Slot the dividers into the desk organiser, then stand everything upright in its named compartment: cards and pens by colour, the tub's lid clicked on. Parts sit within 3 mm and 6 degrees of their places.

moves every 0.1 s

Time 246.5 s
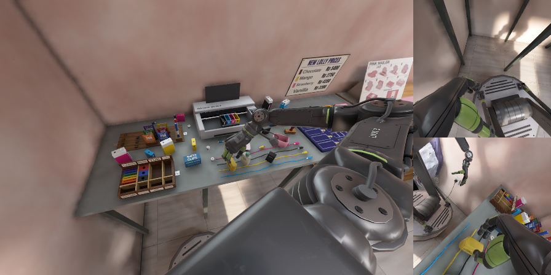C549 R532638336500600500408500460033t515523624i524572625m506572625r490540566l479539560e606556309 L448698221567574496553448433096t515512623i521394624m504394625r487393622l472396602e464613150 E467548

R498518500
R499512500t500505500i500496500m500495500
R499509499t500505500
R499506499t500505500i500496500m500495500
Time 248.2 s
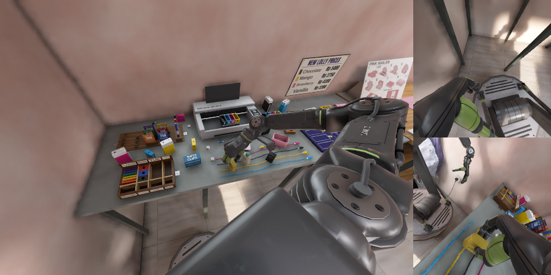C549 R532644336500600500408500460019t516531624i523565625m506564625r491540558l479540553e604557312 L448698221567574496553448433096t515512623i521394624m504394625r487393622l472396602e464613150 E467548

R499498499
R499490499
R497481499501501500500i499488497r500502499l500501499
R488475497501506500500
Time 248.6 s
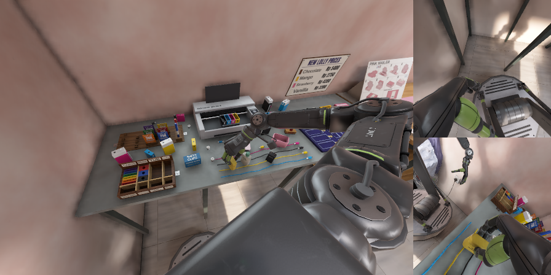C549 R531638336500600501408500462019t515531624i524565625m506565625r490542556l478542551e605556310 L448698221567574496553448433096t515512623i521394624m504394625r487393622l472396602e464613150 E467548

R479473494501511499500
R473476492502515499500t501522492i498489496m500488495r500501499
R469483491502517499500t501520493i498490497m500489496
R467488491502518499500t501519494
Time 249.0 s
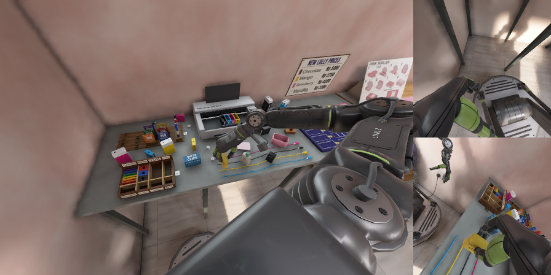C549 R519630333502600504401503483019t515530624i523565625m507565625r490543556l478542551e606556310 L448698221567574496553448433096t515512623i521394624m504394625r487393622l472396602e464613150 E467548

R467491491502519499500m499490496e489496514
R468494491501519499500t501518494i499491497e485494518 Le500498501
R468495490501518499500
R467496490502518499500
